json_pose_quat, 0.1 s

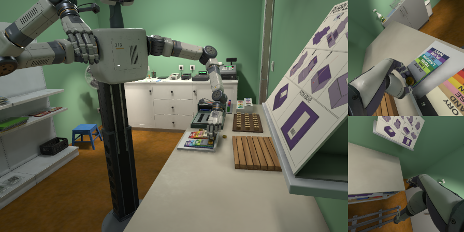R 455 -325 524, 0 0 -100, 100 0 0, 96, tips 15 -12 123, 21 106 124, 4 106 125, -13 107 122, -28 104 102. L 429 311 64, -1 0 -100, -44 90 0, 30, tips 15 -24 124, 24 -69 125, 7 -69 125, -10 -40 65, -21 -39 60. Base. Camera 1233 -605 559, -74 60 -29, 64 77 -5
{"right": {"position": [0.455, -0.325, 0.524], "rotation": [0.000, 0.707, 0.707, 0.000], "gripper": 0.096, "thumb": [0.015, -0.012, 0.123], "index": [0.021, 0.106, 0.124], "middle": [0.004, 0.106, 0.125], "ring": [-0.013, 0.107, 0.122], "little": [-0.028, 0.104, 0.102]}, "left": {"position": [0.429, 0.311, 0.064], "rotation": [0.004, 0.228, -0.974, -0.001], "gripper": 0.030, "thumb": [0.015, -0.024, 0.124], "index": [0.024, -0.069, 0.125], "middle": [0.007, -0.069, 0.125], "ring": [-0.010, -0.040, 0.065], "little": [-0.021, -0.039, 0.060]}, "base": [0.000, 0.000, 0.000]}

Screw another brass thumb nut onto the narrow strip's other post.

{"right": {"position": [0.456, -0.326, 0.524]}, "left": {"position": [0.430, 0.309, 0.063], "rotation": [0.002, 0.271, -0.962, 0.000], "ring": [-0.010, -0.040, 0.066]}}
